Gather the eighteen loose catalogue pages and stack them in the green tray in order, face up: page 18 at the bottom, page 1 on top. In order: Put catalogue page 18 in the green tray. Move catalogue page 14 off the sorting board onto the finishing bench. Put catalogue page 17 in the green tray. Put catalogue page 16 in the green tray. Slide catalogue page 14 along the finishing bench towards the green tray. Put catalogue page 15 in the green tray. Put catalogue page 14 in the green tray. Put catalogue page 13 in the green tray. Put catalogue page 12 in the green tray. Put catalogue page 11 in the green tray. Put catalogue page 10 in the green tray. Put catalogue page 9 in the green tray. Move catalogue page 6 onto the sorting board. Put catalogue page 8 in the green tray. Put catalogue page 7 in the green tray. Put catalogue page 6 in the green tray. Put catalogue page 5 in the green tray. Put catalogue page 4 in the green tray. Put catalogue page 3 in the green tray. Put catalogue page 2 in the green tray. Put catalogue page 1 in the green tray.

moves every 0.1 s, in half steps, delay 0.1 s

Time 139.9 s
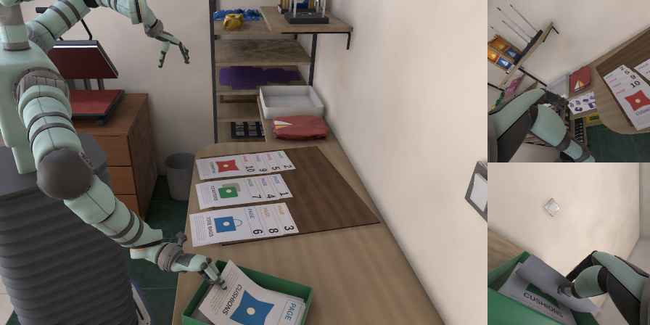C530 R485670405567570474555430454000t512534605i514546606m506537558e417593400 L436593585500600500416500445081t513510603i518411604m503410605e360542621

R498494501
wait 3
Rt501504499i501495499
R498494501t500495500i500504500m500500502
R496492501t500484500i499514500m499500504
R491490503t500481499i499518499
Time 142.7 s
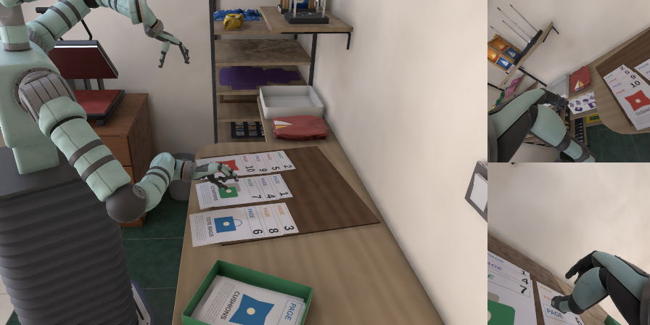C530 R487664506571570504570431482023t512515604i513564605m505536562e430634436 L436593585500600500416500445081t513510603i518411604m503410605e360542621

R519510620500480500500
R518512618500480500500e524504591
R516514619501482502500e521498594
R516516617501482502500
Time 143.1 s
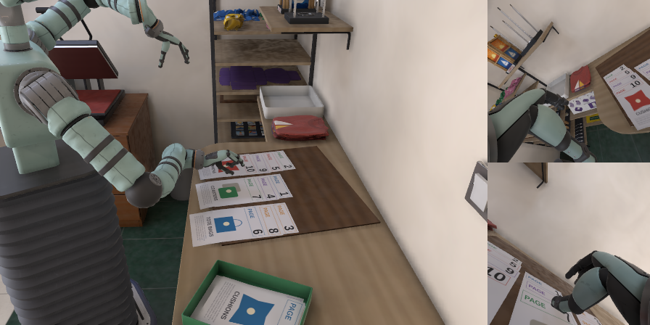C530 R491667533570570514571430491023t513515604i513564605m505536562e435637456 L436593585500600500416500445081t513510603i518411604m503410605e360542621

R514516607501482502500
R514516592501484502500
R509516571501488502500
R506516549503492501500
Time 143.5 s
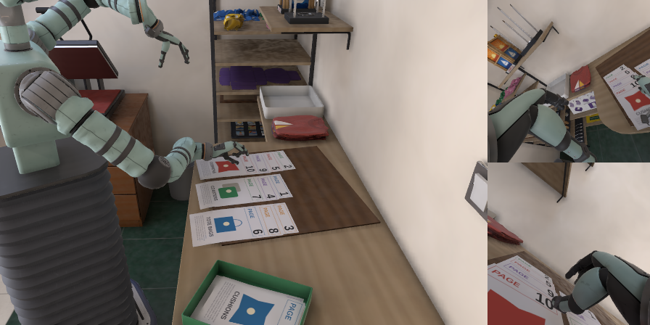C530 R495671557567571522572431500023t513515604i513564605m505536562e436637477 L436593585500600500416500445081t513510603i518411604m503410605e359542621

R504520524502494499500
R499520504
R497512497
R494504496
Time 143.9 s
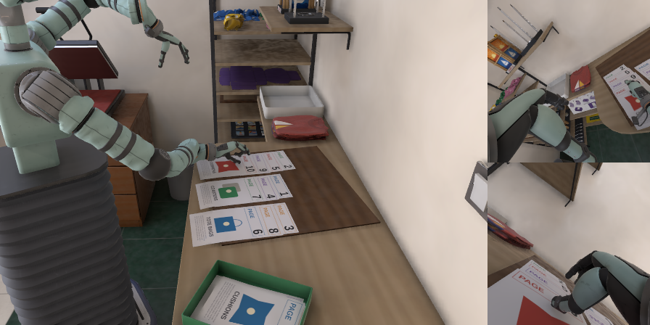C530 R496675565567570525572431502023t512515604i513564605m505536562e434636484 L436593585500600500416500445081t513510603i518411604m503410605e359542621

R479500494
R459498490
R442498485e491514478
R436496483
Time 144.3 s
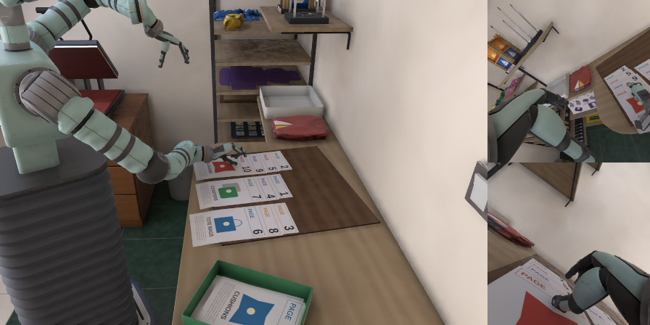C530 R491676563566570525572431503022t513516604i513564605m505536562e433638482 L436593585500600500416500445081t513510603i518411604m503410605e359542621

R454482490
R473470494
R457478491501504496500
R432490487502508493500
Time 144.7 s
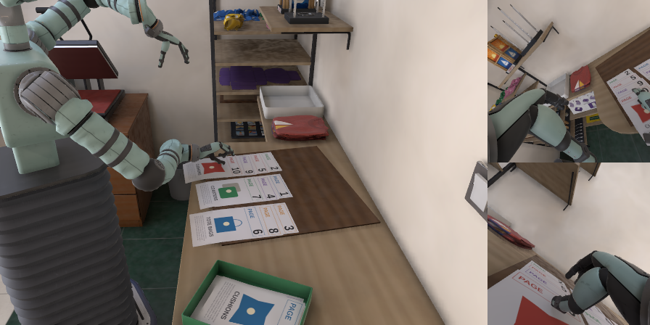C530 R481673561566570525572431503022t513515604i513564605m505536562e431640477 L436593585500600500416500445081t513510603i518411604m503410605e359542621

R419496485503510491500
R415498486503510489500e456530502
R415498486503508489500e453528503
R417498485503508489500e444530502
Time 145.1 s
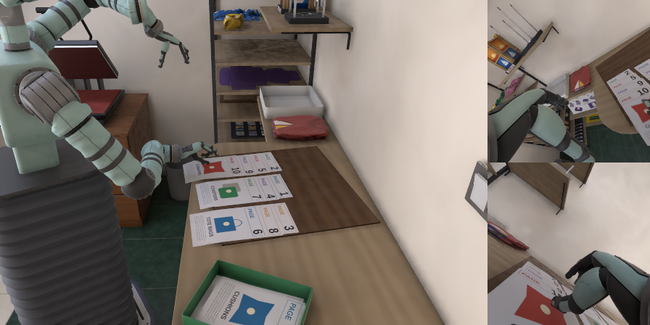C530 R463672557573565522567426496023t513515604i513564605m505536562e420649475 L436593585500600500416500445081t513510603i518411604m503410605e359542621

R417498485503510491500e437530502
R419504485503510491500e435528502
R432522487
R450542489
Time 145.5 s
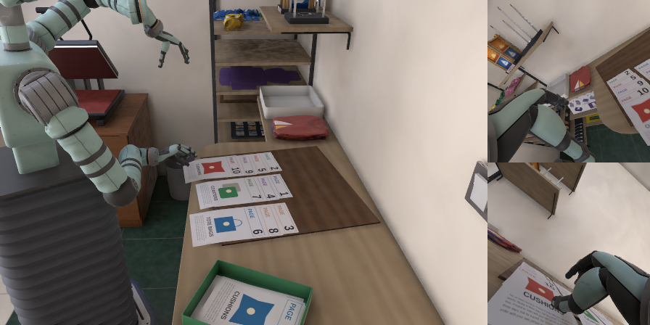C530 R447672554578560519562422491023t513515604i513564605m505536562e409653475 L436593585500600500416500445081t513510603i518411604m503410605e360542621

R479552494
R506552500
R534532506
R550508511e538484519
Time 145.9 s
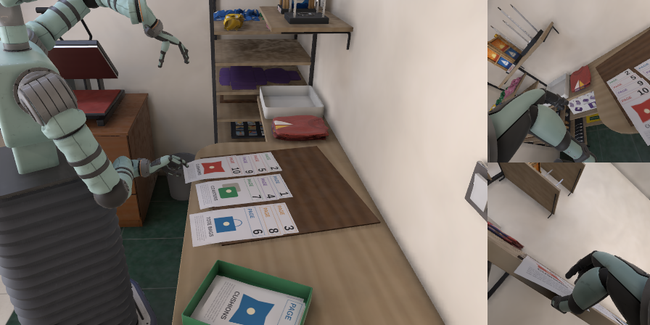C530 R441683553579559518561421490023t513515604i513564605m505536562e404655477 L436593585500600500416500445081t513510603i518411604m503410605e360542621

R535498505
R511496501
hold
hold
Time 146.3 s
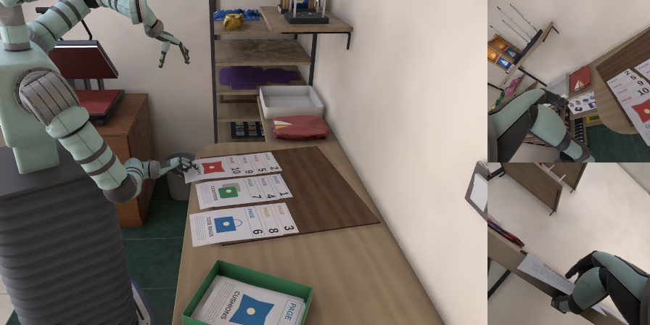C530 R449685555579559518561421490023t513515604i513564605m505536562e409653480 L436593585500600500416500445081t513510603i518411604m503410605e359542621

hold
hold
R499498498
hold
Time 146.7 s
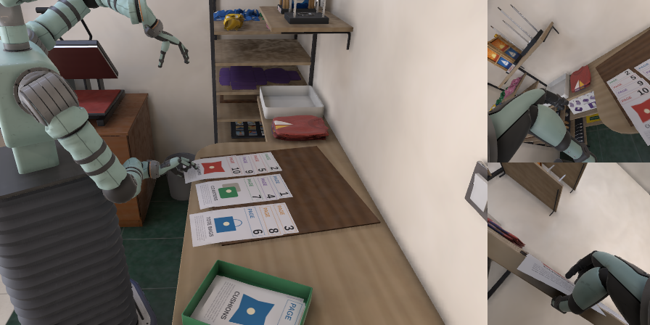C530 R449685555579559518561421490023t513515604i513564605m505536562e409653480 L436593585500600500416500445081t513510603i518411604m503410605e360542621

R499498498
hold
hold
R497492499t500503500i500498500
R497486499502502499500t500506500i500495500
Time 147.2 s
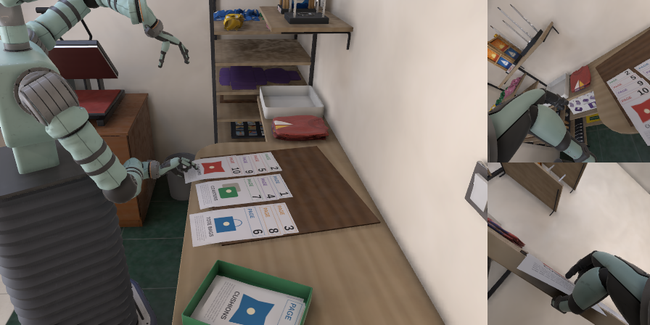C530 R449685555579559518561421490023t513515604i513564605m505536562e410653479 L436593585500600500416500445081t513510603i518411604m503410605e360542621

R497480499
R496474499t500505500i500496500
R495470497t500504500i500496500
R497472497t500504500i500496500
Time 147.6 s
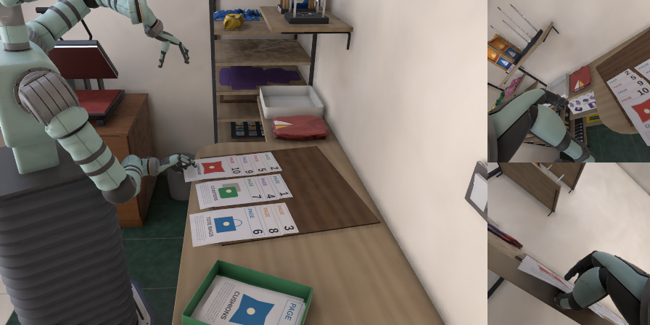C530 R448681555579559518561422489015t513521604i513559605m505536562e409653479 L436593585500600500416500445081t513510603i518411604m503410605e360542621

R497476497t500504500i500496500
R495482497t500504500i500495500
R496486499t500504500
R496488499t500504500i500495500
